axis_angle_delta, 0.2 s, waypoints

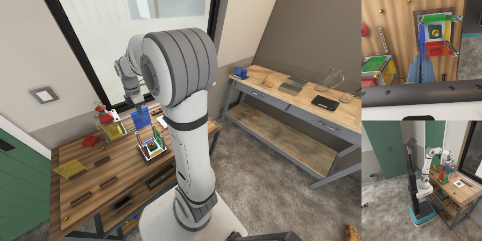R 510 18 298, 1 0 -100, -100 -5 -1, 2. Base. Camera -8 105 707, 60 -39 -70, -55 -83 0

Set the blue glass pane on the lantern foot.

position: -0.1 0.1 -1.5; rotation: 0.67 0.74 0.04 0.2; gripper: 0.1
base: 0.0 0.0 0.0
